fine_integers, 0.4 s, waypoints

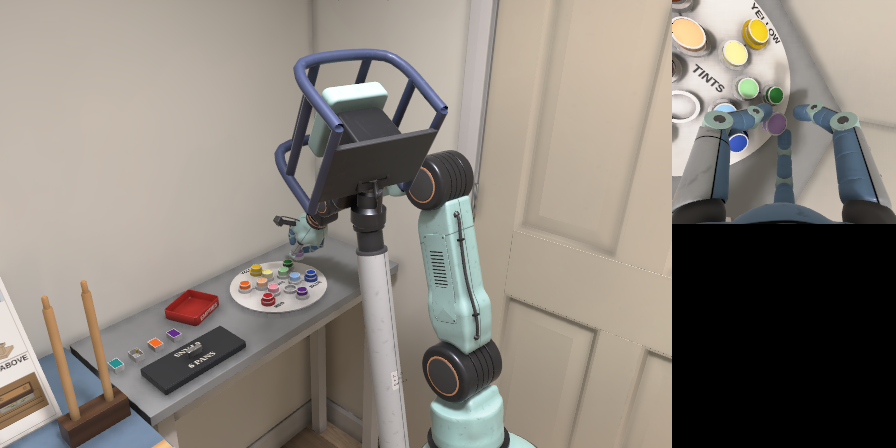R 567 75 82, 62 8 -78, 51 -80 32, 29, tips 0 -24 146, 18 10 145, -20 12 146. Base. Camera -656 670 787, 78 -46 -42, -51 -86 0
56732,7458,8244,26920,9291,9708,2877,0,-2363,14591,1767,1032,14511,-1961,1214,14602,0,0,0

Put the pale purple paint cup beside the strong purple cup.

50316,12943,7405,26743,10882,9796,2523,0,-2137,14517,1805,990,14503,-1720,999,14515,3,-3,0
